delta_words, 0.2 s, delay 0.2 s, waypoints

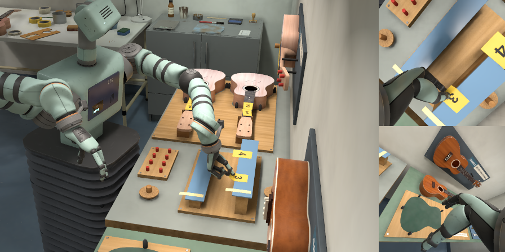R -239 647 930, 0 100 0, 76 0 -65, 81, tips 13 -10 103, 18 89 104, 3 90 105. L 149 846 1190, 81 57 -16, 56 -82 -11, 0, tips 13 -33 105, 14 -44 106, 5 -37 62. Base. Camera 934, 1 49 87, 100 -2 0

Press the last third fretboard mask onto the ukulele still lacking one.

R right 1 tipaway 0 L right 7 up 44 away 32 cw 7 tipleft 1 open 1t500493499i500503499m500500497 B500500500
